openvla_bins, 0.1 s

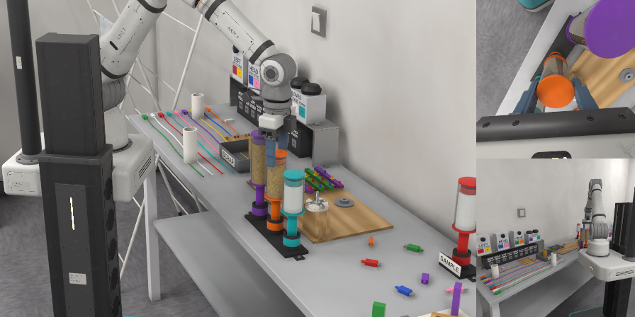R 95 -1 1946, 0 93 37, 49 -32 81, 52. Base. Camera 919, 0 -93 -36

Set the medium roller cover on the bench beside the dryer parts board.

128 121 125 128 128 128 115 128 128 128
